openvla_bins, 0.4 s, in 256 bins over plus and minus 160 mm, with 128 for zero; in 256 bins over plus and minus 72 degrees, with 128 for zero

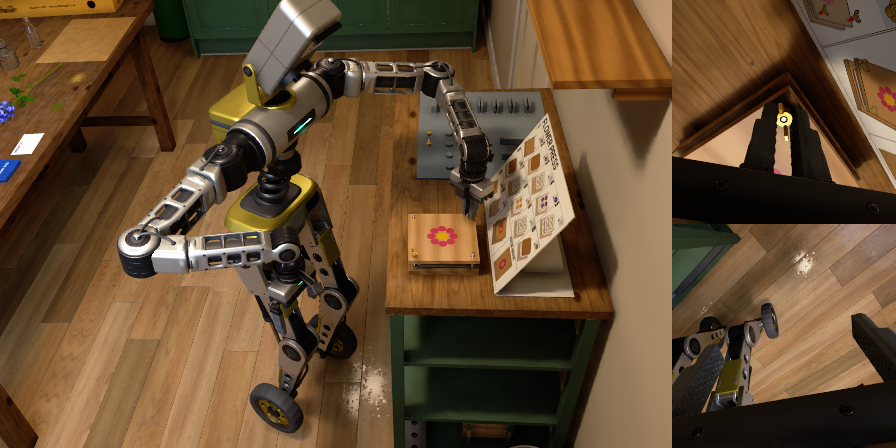R -88 197 1486, 8 74 67, -53 59 -60, 110. L 359 -32 1763, 8 74 67, 61 49 -62, 13. Base. Camera 1253, -8 -74 -67

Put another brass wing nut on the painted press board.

128 128 128 128 128 128 255 128 127 128 135 191 185 0 128 128 128
